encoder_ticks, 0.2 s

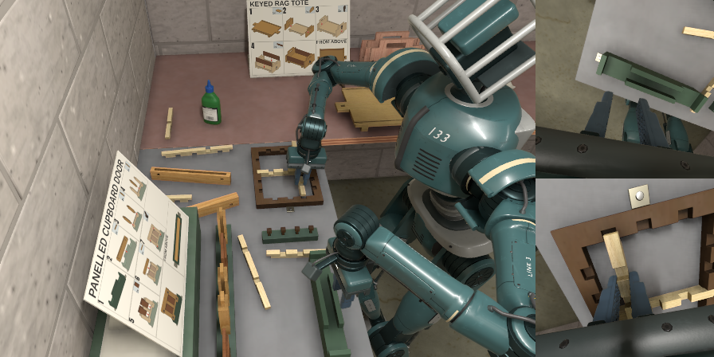R joints 38 63 -62 135 54 -92 -15, 313 -244 886, 10 -7 -99, 98 -16 11, 14. L joints 89 62 -78 118 -86 100 -124, 394 261 1060, 0 0 -100, 0 -100 0, 32. Torso joints 440. Base. Camera 670 714 1871, -18 -70 -69, -97 25 1
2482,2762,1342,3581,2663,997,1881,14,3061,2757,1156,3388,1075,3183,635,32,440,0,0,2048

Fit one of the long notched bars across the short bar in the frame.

2475,2754,1337,3573,2652,1007,1882,0,3061,2757,1156,3389,1075,3183,635,32,440,0,0,2048
